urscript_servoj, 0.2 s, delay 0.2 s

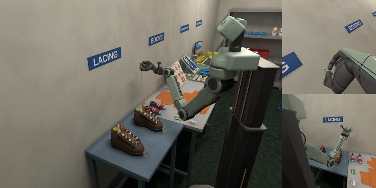R joints 60 31 111 28 -55 54, 557 -538 491, 98 -3 -19, 2 -96 26, 0, tips 23 43 129, 26 67 130, 8 54 76, -13 52 67. Torso joints 654. Base. Camera 508 1066 1002, 2 -90 -43, -100 -2 -1
servoj([1.0389, 0.5431, 1.9319, 0.4818, -0.9550, 0.9501])
rq_move(255)
set_thumb([0.023, 0.043, 0.129])
set_index([0.026, 0.067, 0.130])
set_middle([0.008, 0.054, 0.076])
set_ring([-0.013, 0.052, 0.067])
set_torso([0.654])
set_base([0.000, 0.000, 0.0000])

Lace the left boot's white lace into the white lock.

servoj([0.9698, 0.4261, 2.1645, 0.5231, -0.9770, 0.8936])
set_thumb([0.025, 0.056, 0.123])
set_index([0.028, 0.053, 0.121])
set_base([0.000, 0.000, -0.0001])
